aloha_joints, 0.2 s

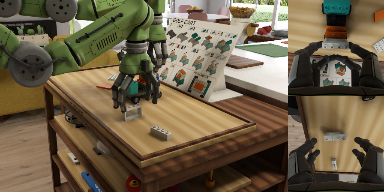R joints 1 -26 62 80 113 156 106, 429 -205 77, 0 0 -100, 100 9 0, 96, tips 19 -57 147, 18 56 146, -18 55 147, -18 -56 147. L joints -24 34 38 34 131 133 70, 603 -33 128, 0 0 -100, -9 100 0, 56, tips 18 35 146, 18 -37 146, -18 -5 139, -18 5 139. Torso joints 766. Base. Camera -14 -950 404, 50 80 -34, 85 -53 1
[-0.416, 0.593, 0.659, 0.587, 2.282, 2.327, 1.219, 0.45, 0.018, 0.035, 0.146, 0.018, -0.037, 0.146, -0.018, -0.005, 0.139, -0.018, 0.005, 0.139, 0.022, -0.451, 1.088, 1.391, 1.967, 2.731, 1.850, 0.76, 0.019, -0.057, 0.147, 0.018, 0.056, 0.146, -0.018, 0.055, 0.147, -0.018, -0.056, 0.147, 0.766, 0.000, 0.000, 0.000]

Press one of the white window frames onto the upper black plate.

[-0.416, 0.594, 0.644, 0.592, 2.292, 2.312, 1.229, 0.33, 0.018, -0.001, 0.133, 0.017, 0.014, 0.124, -0.018, 0.011, 0.129, -0.018, -0.011, 0.130, 0.022, -0.451, 1.088, 1.391, 1.967, 2.731, 1.850, 0.77, 0.019, -0.057, 0.147, 0.018, 0.057, 0.146, -0.018, 0.057, 0.147, -0.018, -0.057, 0.146, 0.766, 0.000, 0.000, 0.000]
